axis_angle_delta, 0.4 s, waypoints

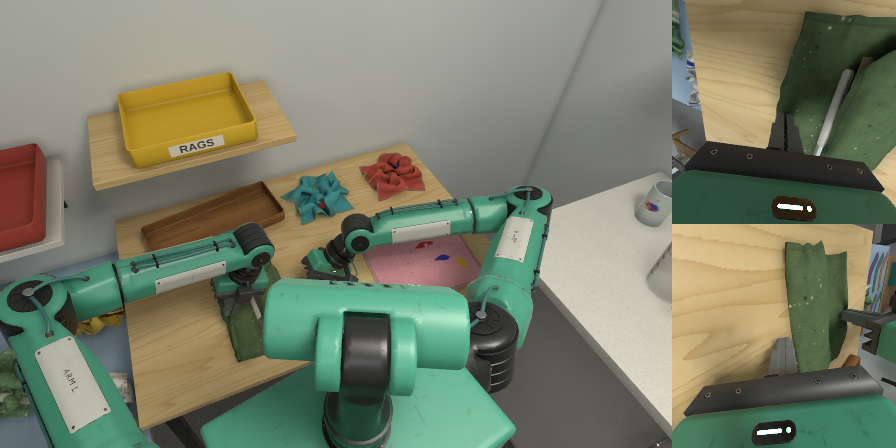R 463 -134 19, 11 66 -74, 11 74 67, 0. L 497 35 39, 6 38 -92, -14 -91 -38, 2. Base. Camera -78 112 921, 57 -36 -74, -53 -85 1

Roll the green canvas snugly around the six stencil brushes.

right position: 0.0 0.1 0.0
left position: -0.2 -1.0 -1.3; rotation: 0.99 -0.17 0.01 3.0; gripper: 0.0
base: 0.0 0.0 0.0
